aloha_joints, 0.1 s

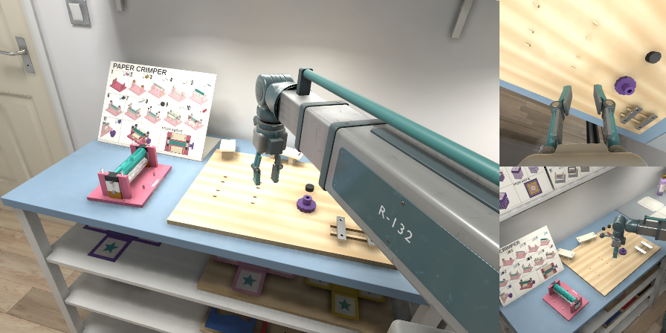R joints 60 89 79 78 0 -89 -1, 363 -532 109, 1 0 -100, -85 -52 -1, 38. Torso joints 635. Base. Camera 279 109 529, 17 -84 -52, -97 -23 5
[1.041, 1.557, 0.079, 0.078, 0.007, -1.559, -0.017, 0.39, 0.635, 0.000, 0.000, 0.000]

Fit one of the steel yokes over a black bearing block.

[1.126, 1.542, 0.055, 0.055, -0.001, -1.540, 0.081, 0.39, 0.635, 0.000, 0.000, 0.000]
